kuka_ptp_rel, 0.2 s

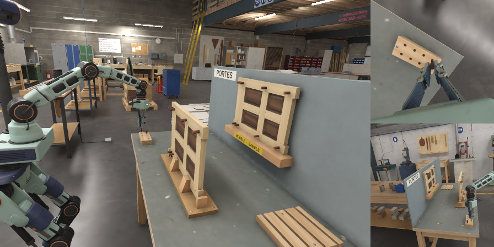R joints -25 55 3 57 -3 69 -17, 612 293 102, 0 0 -100, -71 70 0, 12. Torso joints 324. Base. Camera 463 -1147 564, 30 91 -30, 95 -30 4

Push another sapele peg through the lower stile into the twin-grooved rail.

PTP_REL {A1 0.00, A2 -0.19, A3 0.01, A4 -0.14, A5 0.01, A6 0.34, A7 0.00}
GRIP(0.0)
